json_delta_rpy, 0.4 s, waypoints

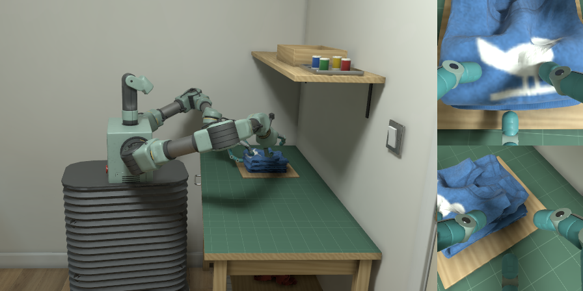R 624 -64 158, 52 63 -58, 48 -78 -41, 51, tips 0 -34 147, 29 17 147, -29 17 146. L 557 93 76, 70 -7 -71, 26 -90 35, 62, tips 0 39 147, 34 -19 146, -34 -19 147. Base. Camera -7 -1765 672, 21 94 -28, 98 -22 3

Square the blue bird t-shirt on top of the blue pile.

{"right": {"position": {"x": -0.1, "y": 0.1, "z": 0.1}, "index": {"index_x": 0.3, "index_y": 0.3, "index_z": 0.1}, "middle": {"middle_x": -0.4, "middle_y": -0.3, "middle_z": 0.4}}, "left": {"position": {"x": 2.9, "y": -0.4, "z": 0.0}, "rotation": {"roll": 0.1, "pitch": 0.8, "yaw": 0.0}, "grip": 0.44, "thumb": {"thumb_x": 0.0, "thumb_y": 0.6, "thumb_z": 0.1}, "index": {"index_x": 0.2, "index_y": -0.2, "index_z": 0.0}, "middle": {"middle_x": -0.2, "middle_y": 0.3, "middle_z": 0.0}}, "base": {"forward": 0.0, "left": -0.1, "turn_left": 0.0}}
